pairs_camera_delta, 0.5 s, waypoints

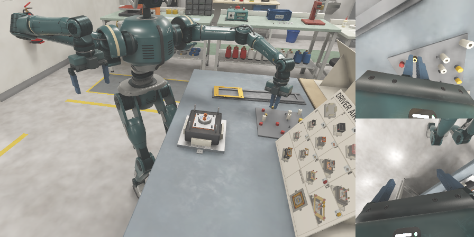R -320 -127 848, -1 83 56, 68 -41 61, 110. L 477 -64 1116, -1 84 55, 71 39 -58, 10. Base. Camera 604, 1 -83 -56

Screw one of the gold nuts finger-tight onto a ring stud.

R: position x=+0 y=+0 z=+0 | L: position x=-65 y=-30 z=-48 rotation rx=+0.1 ry=+2.7 rz=+1.8 grip=-10 | base forward=+0 left=+0 turn_left=+0.0
